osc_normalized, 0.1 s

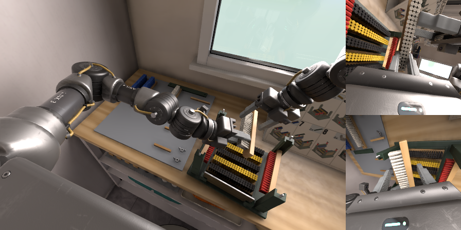R 551 -88 195, 0 42 -91, 0 -91 -42, 70. L 472 -69 183, 34 -85 -40, 0 -43 90, 20. Base. Camera 123 30 630, 61 25 -76, 38 -93 0

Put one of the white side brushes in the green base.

[-0.004, 0.008, -0.022, 0.000, 0.000, 0.000, -0.27, 0.000, 0.000, 0.000, 0.000, 0.000, 0.000, 1.00, 0.000, 0.000, 0.000]
